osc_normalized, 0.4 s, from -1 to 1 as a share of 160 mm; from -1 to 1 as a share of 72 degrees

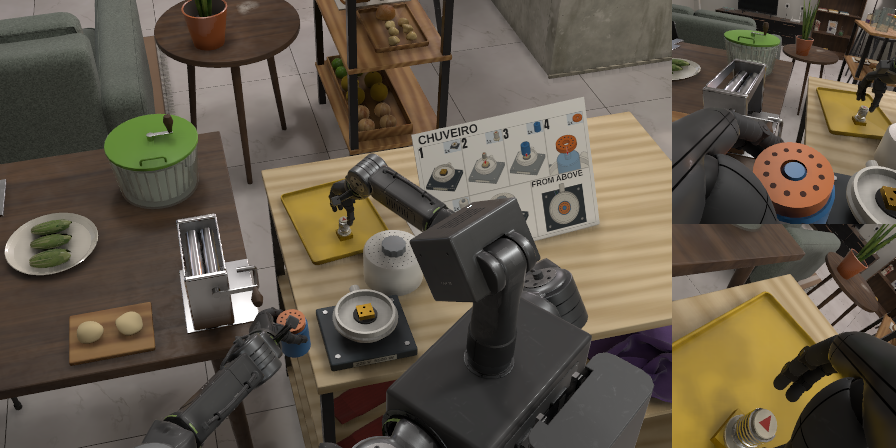R 702 -423 71, 0 0 -100, 94 -35 0, 46, tips 13 11 105, 20 70 106, 5 69 105, -8 33 55, -18 33 50. L 470 -20 192, -13 -74 -66, -99 17 0, 49, tips 12 -10 104, 20 -71 105, 6 -72 105, -9 -36 47, -18 -35 42. Base. Camera -342 722 1412, 51 -55 -66, -75 -66 -3

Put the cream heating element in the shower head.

[0.011, -0.004, -0.106, -0.003, -0.001, -0.008, -0.08, 0.001, -0.005, 0.000, 0.000, -0.004, 0.000, 0.000, -0.007, 0.000, 0.000, 0.004, 0.006, 0.000, 0.000, 0.000, 0.000, 0.000, 0.000, 0.000, 0.000, 0.000, 0.16, 0.008, 0.005, -0.001, 0.000, 0.000, 0.000, 0.000, 0.000, 0.000, 0.000, 0.000, 0.000, 0.000, 0.000, 0.000, 0.000, 0.000, 0.000]
